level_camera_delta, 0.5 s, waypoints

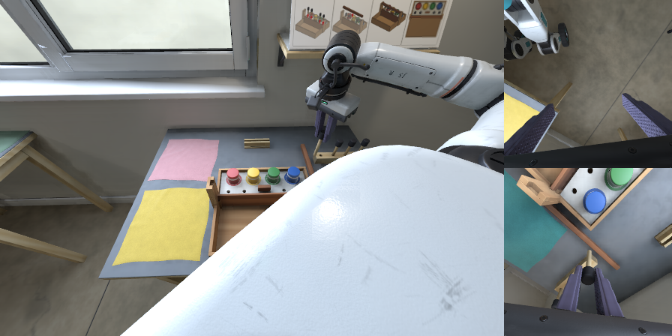R 238 363 447, 21 96 16, -60 0 80, 23. L -457 288 -124, 0 100 0, -74 0 -67, 128. Base. Head -42 50. Camera 550, 0 77 64, 100 0 0

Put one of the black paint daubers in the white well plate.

R360485418499523501496 L500500500 B500500500
